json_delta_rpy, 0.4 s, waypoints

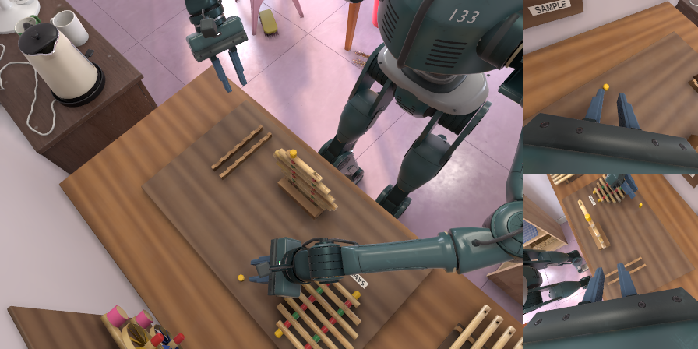R 428 -226 1112, 16 53 -83, 96 -28 0, 25. L 659 59 921, 46 -51 -72, -74 -67 1, 25. Base. Camera 679 217 1721, -21 -36 -91, -72 68 -10

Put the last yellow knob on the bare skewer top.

{"right": {"position": {"x": -1.0, "y": -11.4, "z": 2.4}, "rotation": {"roll": 0.9, "pitch": -0.4, "yaw": -1.6}}, "left": {"position": {"x": 22.6, "y": -15.8, "z": -28.3}, "rotation": {"roll": 0.1, "pitch": -0.6, "yaw": 2.4}}, "base": {"forward": -0.5, "left": 0.0, "turn_left": 0.0}}
